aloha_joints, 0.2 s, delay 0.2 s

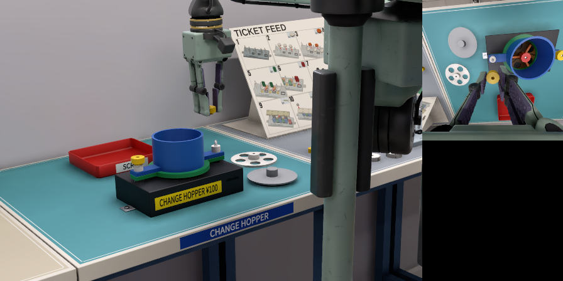R joints 41 113 -71 114 -61 97 -112, 593 154 166, 0 0 -100, -20 98 0, 23. Torso joints 605. Base. Camera -683 594 479, 91 -31 -28, -34 -94 -3
[0.709, 1.967, -1.238, 1.993, -1.071, 1.693, -1.961, 0.19, 0.605, 0.000, 0.000, 0.000]

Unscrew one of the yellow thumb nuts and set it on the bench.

[0.633, 1.945, -1.382, 1.865, -1.162, 1.633, -1.181, 0.00, 0.606, 0.000, 0.000, 0.000]
